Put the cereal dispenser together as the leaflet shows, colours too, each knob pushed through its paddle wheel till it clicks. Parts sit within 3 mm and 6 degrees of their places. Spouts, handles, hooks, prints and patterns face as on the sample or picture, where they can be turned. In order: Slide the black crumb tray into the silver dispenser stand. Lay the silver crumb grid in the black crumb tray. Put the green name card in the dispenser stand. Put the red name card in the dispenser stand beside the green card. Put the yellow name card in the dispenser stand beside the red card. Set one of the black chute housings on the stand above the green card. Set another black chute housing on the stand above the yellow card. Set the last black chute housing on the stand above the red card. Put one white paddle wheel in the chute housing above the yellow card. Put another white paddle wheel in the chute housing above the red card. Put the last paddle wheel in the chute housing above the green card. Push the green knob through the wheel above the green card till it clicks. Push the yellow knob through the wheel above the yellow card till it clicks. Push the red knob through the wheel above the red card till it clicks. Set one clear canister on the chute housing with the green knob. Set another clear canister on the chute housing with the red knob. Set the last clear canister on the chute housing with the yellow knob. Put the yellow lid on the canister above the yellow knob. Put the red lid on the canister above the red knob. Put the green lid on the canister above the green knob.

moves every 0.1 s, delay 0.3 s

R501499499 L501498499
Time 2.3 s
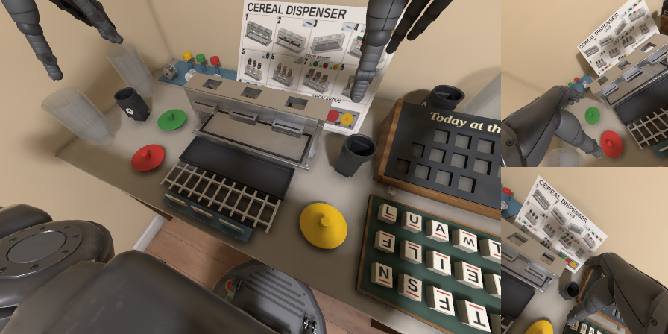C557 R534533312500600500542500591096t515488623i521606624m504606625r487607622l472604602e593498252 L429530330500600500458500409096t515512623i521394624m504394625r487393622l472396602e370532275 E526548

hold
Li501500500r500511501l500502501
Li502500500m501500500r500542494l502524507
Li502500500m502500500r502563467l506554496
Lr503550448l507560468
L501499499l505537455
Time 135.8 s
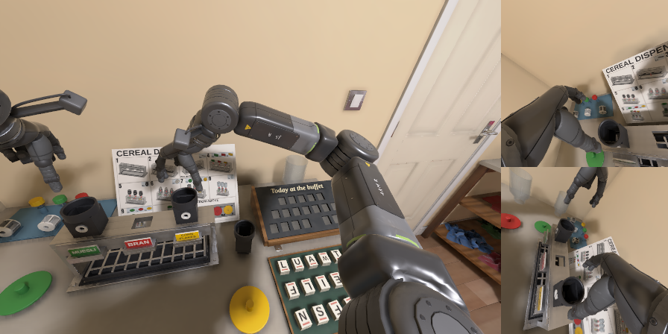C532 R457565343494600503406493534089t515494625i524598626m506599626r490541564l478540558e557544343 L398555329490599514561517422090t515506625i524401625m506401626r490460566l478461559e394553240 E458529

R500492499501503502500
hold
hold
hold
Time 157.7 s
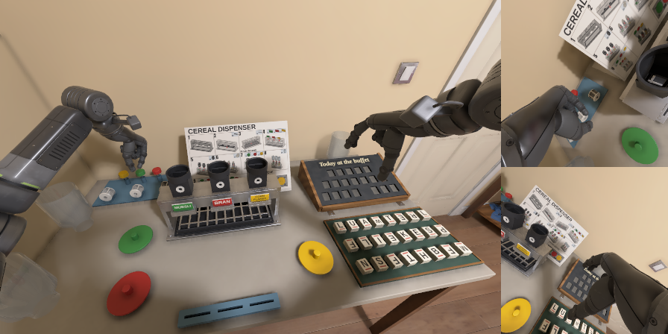C536 R561554335498599517475483595089t515494625i524598626m506599626r490540566l478539559e629539260 L404584369483596477480474406004t515467624i516440625m506456574r490460566l479461560e387563287 E508532

B505534467
B504526475
B502518483
B501509491
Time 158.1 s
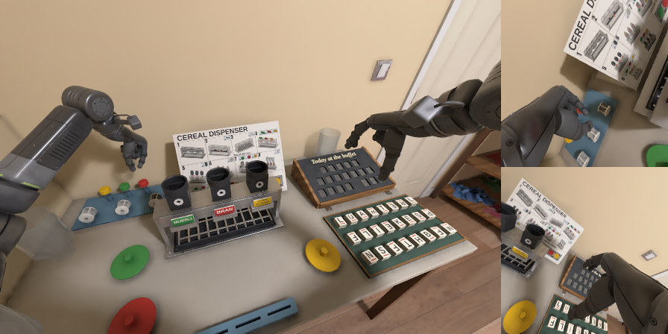C536 R561554335498599517475483595089t515494625i524598626m506599626r490540566l478539559e627539257 L405584369483596477480474406004t515467624i516440625m506456574r490460566l479461560e386563290 E508532

hold
hold
hold
hold
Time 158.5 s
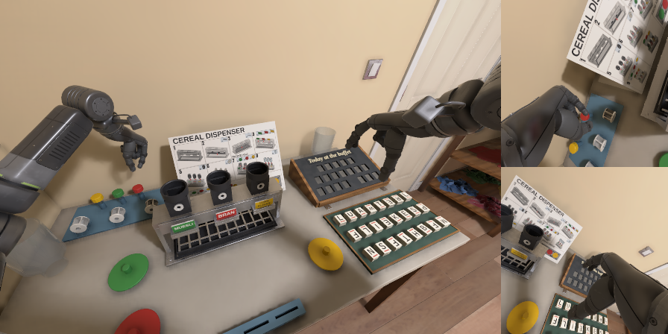C536 R561554334498599517475483595089t515494625i524598626m506599626r490540566l478539559e627539257 L405584368483596477480474406004t515467624i516440625m506456574r490460566l479461560e386563290 E508532

hold
R500499499 L500504499499504500500
L502510500498508501500
L503518500496513501500
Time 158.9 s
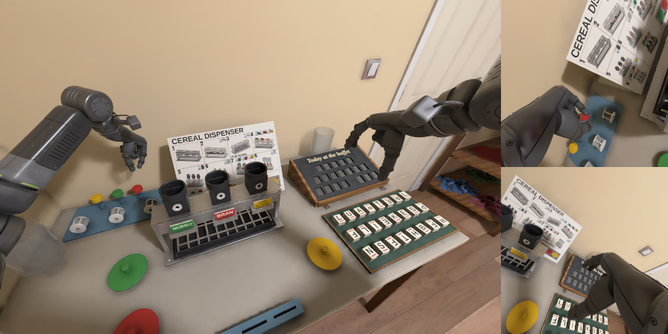C536 R561554335497599517475483595089t515494625i524598626m506599626r490540566l478539559e626539257 L404584369483596477480474406004t515467624i516440625m506456574r490460566l479461560e384563290 E508532

L503523500495517501500
L502525500494518502500
L502525501495519502500
L502525501495519502500
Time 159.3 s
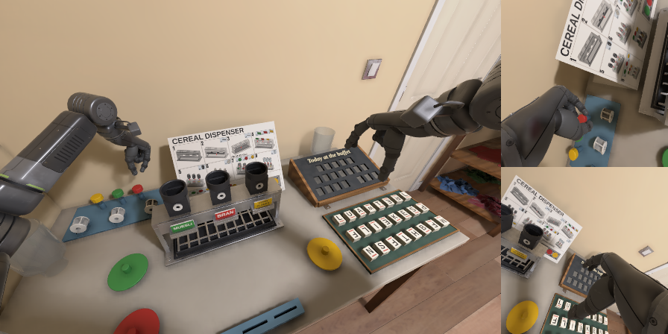C536 R561554335497599517475483595089t515494625i524598626m506599626r490540566l478539559e626539257 L404591369478594476465469411004t515467624i516440625m506456574r490460566l479461560e386565291 E508532

L502526500494519501500
L503525500494519501500
L502525500495518502500
L502525500495518502500
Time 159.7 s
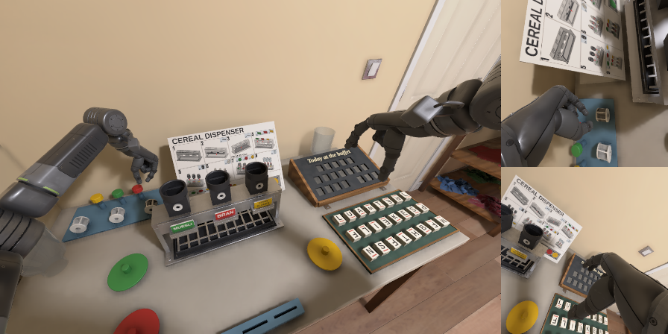C536 R561554335497599517475483595089t515494625i524598626m506599626r490540566l478539559e626539257 L405602370469592475444461427004t515467624i516440625m506456574r490460566l479461560e389568293 E508532

L502526500494519502500
L502525500494519501500
L502524500495518501500
L502520499496515501500
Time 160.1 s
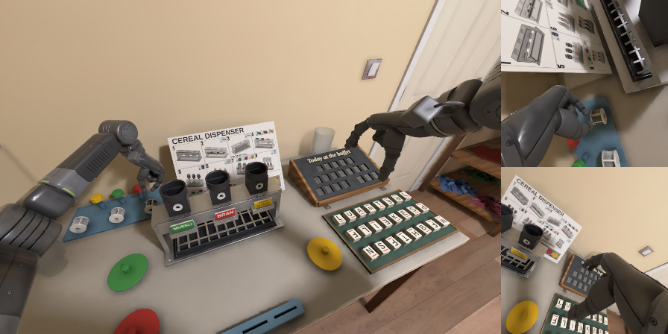C536 R561554335497599517475483595089t515494625i524598626m506599626r490540566l478539559e626539257 L405612370461589477428454447004t515467624i516440625m506456574r490460566l479461560e393570296 E508532

L502514499497511501500
L500507499498506501500
hold
hold
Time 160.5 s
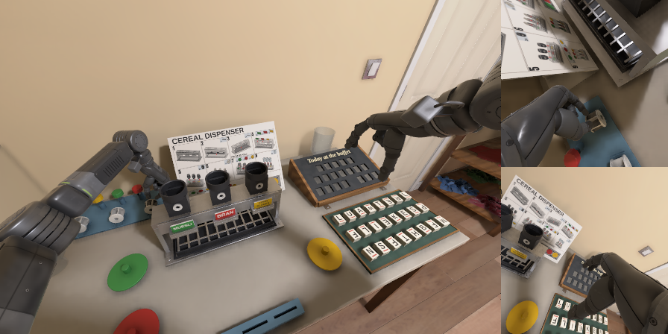C536 R561554335497599517475483595089t515494625i524598626m506599626r490540566l478539559e626539257 L406620370455587480420451465004t515467624i516440625m506456574r490460566l479461560e397572299 E508532

hold
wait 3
L498503498
L496508497
L495511496
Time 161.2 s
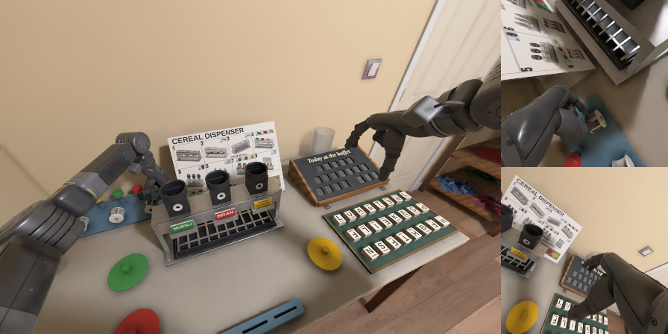C536 R561554335497599517475483595089t515494625i524598626m506599626r490540566l478539559e626539257 L405622370454587480419450468004t515467624i516440625m506456574r490460566l479461560e399573300 E508532

L495510497
L497505498
hold
hold
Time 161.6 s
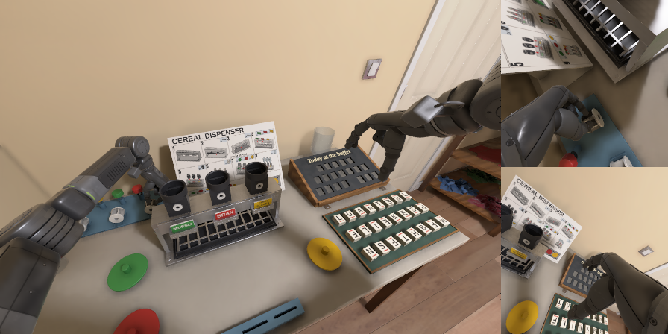C536 R561554335497599517475483595089t515494625i524598626m506599626r490540566l478539559e626539257 L404626369454587480419450468004t515467624i516440625m506456574r490460566l479461560e398574299 E508532

hold
L499501499t500496500i500501501
Lt500494500i500503501
L499502498i500504500
Lt500493500i501506500
Lt501491499i501506500
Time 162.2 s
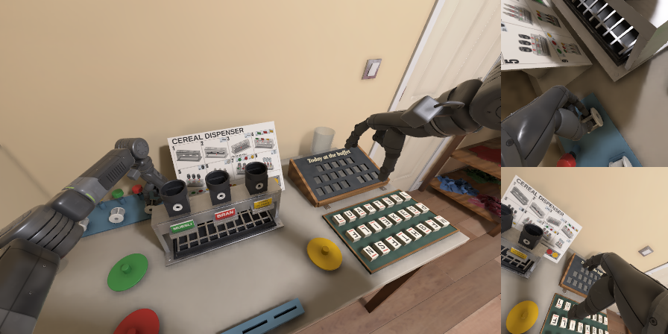C536 R561554335497599517475483595089t515494625i524598626m506599626r490540566l478539559e626539257 L403626370454587480419450468004t515467625i516440625m506456574r490460566l479461560e398574299 E508532

Lt500496500i500504500
Lt500494498i500503498l500500499
L499499499t501490496i501507496m500500497r500500498l500500497
L499494499t501487495i502510495r500500497l501500497
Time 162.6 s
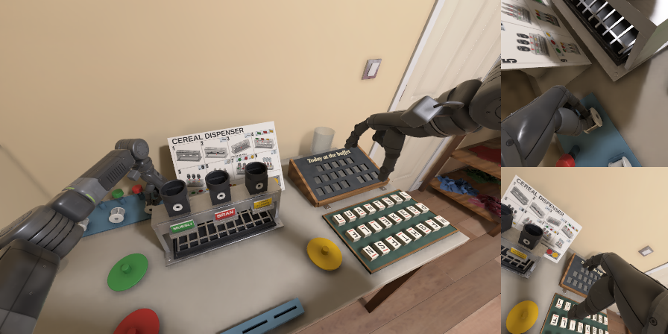C536 R561554335497599517475483595089t515494625i524598626m506599626r490540566l478539559e626539257 L403627369454587480419450468000t515461625i516447626m506456574r490460566l479461560e398575298 E508532

L500487499m500500497r500500497
L503474498501500498500i502512496m500500497r500500497l501499497
L506464495501500497500m500500497r500500497e491486497
L510454491502499495500m500500497r500500497l500500498
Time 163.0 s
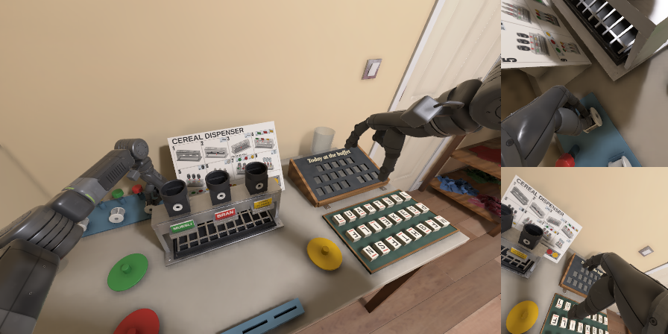C536 R561554335497599517475483595089t515494625i524598626m506599626r490540566l478539559e626539257 L403626369454587480419450468000t515459624i516446625m506456572r490460564l479461557e397574298 E508532

L513450488503499493500m500500497r500500497l500500498
L515448487504498491500
R500499499 L516448486504498491500t502490496m500500497r500499497l500499498
L517447486504498491500
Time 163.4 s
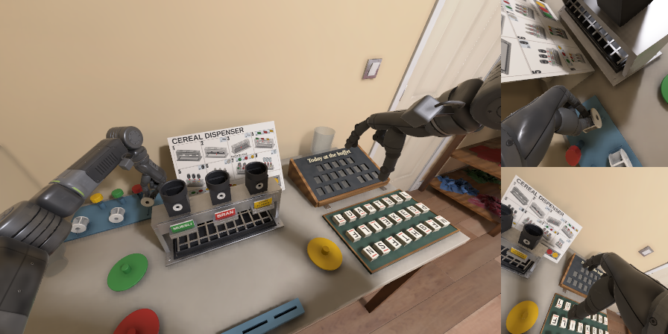C537 R561554334497599517475483595089t515494625i524598626m506599626r490540566l478539559e626539257 L406611367459589482417455467000t514459624i516446625m507456568r490460560l479460554e392569296 E508532

L516447487504499491500m500500497l500499498
L516448487504499491500m500499498r499499499l500499499
L518449487504499492500
L524453488504498492500e500487501
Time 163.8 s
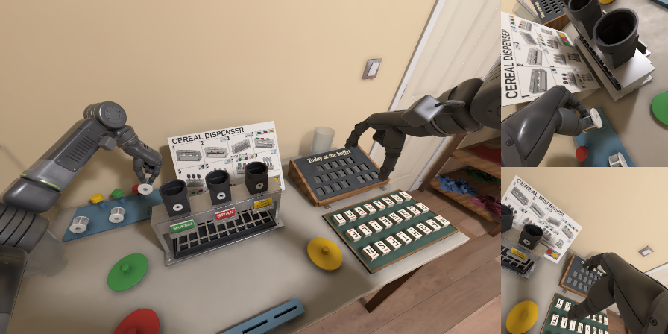C536 R561554335497599517475483595089t515494625i524598626m506599626r490540566l478539559e626539257 L413590362471595487413468462000t514460624i516447625m507456565r490459557l479459552e388564293 E508532

L532459490504498491500r500498499
L541469493504499492500
L548481497503499493500
L553491500502499495500
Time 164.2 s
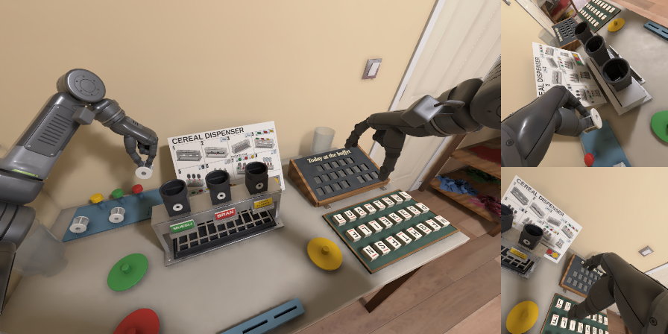C536 R561554335497599517475483595089t515494625i524598626m506599626r490540566l478539559e626539257 L422571358482598493411481459000t514460624i516447625m507455563r490458556l478458551e388560294 E508532

L554496501502499495500
L555499501502500495500
L554499501503500495500
L554499501502499496500e523502514
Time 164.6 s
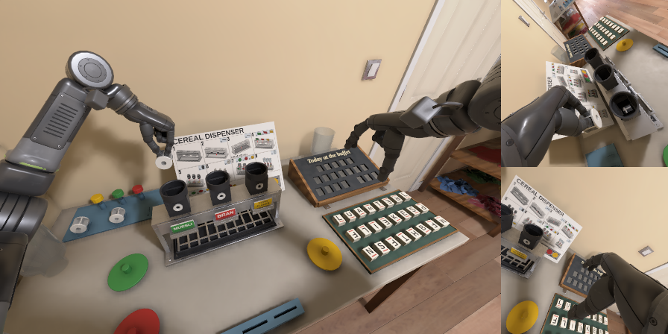C536 R561554335497599517475483595089t515494625i524598626m506599626r490540566l478539559e626539257 L439564358490599496410490457000t514460624i516447625m507455563r490457556l478458551e393560298 E508532

L553499501502499496500e524500514
L553499501502499495500e525501513
L554499501503499495500
L553499502503499495500
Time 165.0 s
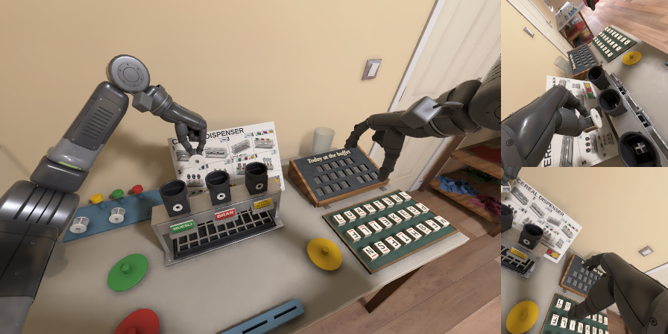C536 R561554335497599517475483595089t515494625i524598626m506599626r490540566l478539559e626539257 L464564359497600500410497456000t514460624i516447625m507455563r490457556l478458551e404561305 E508532

L552499502503500495500
L547501501502500496500
L540504500502499496500
L524508500
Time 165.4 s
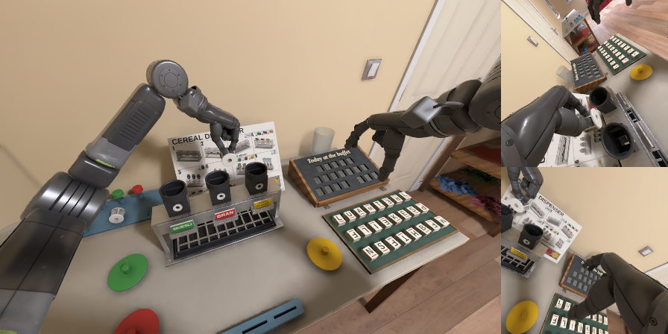C536 R561554335497599517475483595089t515494625i524598626m506599626r490540566l478539559e626539257 L486564361503600503411504455000t514460624i516447625m507455563r490457556l478458551e416562311 E508532

L510510500
L500507499
L498502499t503489497
hold
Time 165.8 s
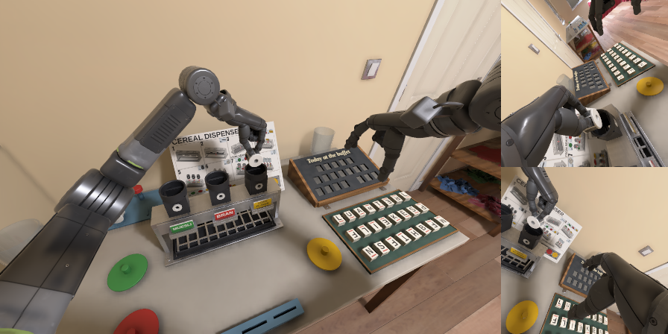C536 R561554335497599517475483595089t515494625i524598626m506599626r490540566l478539559e626539257 L500567361507600505411508455000t514460624i516447625m507455563r490457556l478458551e422564312 E508532

hold
hold
hold
hold
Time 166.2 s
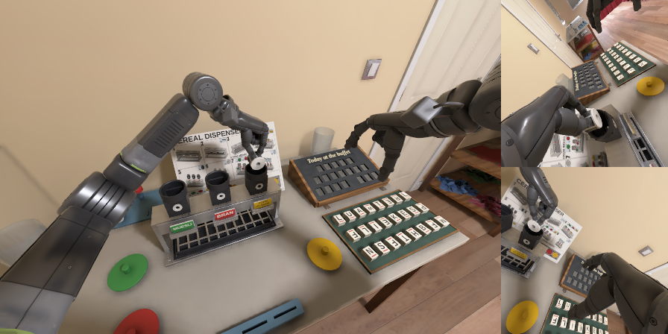C536 R561554335497599517475483595089t515494625i524598626m506599626r490540566l478539559e626539257 L500568361507600505411509455000t515460625i516447625m507455563r490457556l478458551e422565312 E508532

hold
hold
L498499499
hold
L498499499
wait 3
L500501499498499502500
L501502499497498503500
L501504500497498503500
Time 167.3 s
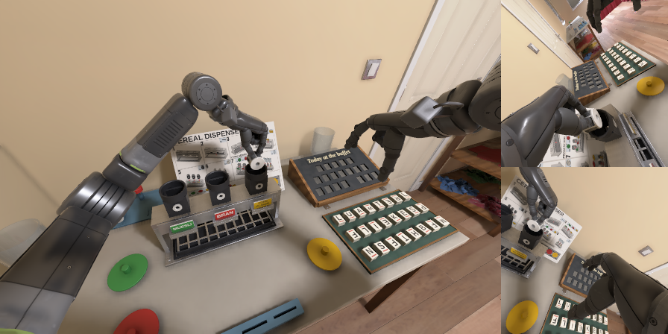C536 R561554335497599517475483595089t515494625i524598626m506599626r490540566l478539559e626539257 L500568361507600505411509455000t515460625i516447625m507455563r490457556l478458551e422565312 E508532

L501505500
L500507499
L499509498
L498510499
